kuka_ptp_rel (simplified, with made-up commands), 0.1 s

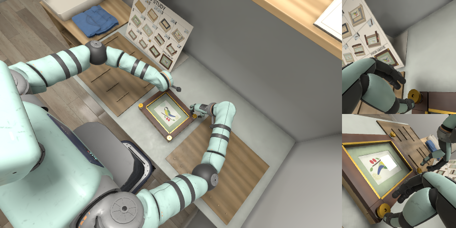R joints 54 35 -38 60 120 -96 -47, 538 -171 86, -1 0 -100, -11 99 0, 28, tips 13 19 104, 20 59 105, 5 60 105. L joints 74 23 -79 75 72 -105 141, 561 64 87, 0 0 -100, -81 -58 0, 28, tips 13 -19 105, 20 -60 105, 5 -60 105. Torso joints 300. Base. Camera 183 -228 871, 31 18 -93, 68 -73 8

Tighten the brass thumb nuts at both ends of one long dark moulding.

R: GRIP(27.6)
